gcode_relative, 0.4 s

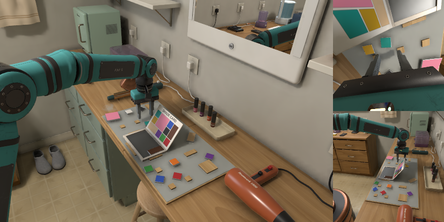R 673 456 44, 0 0 -100, -100 -9 0, 46. Base. Camera 393 -461 663, 32 78 -53, 93 -37 3

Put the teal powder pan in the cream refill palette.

G91 G1 X2.0 Y-21.0 Z-11.4 A0.1 B0.0 C4.6 S46.4
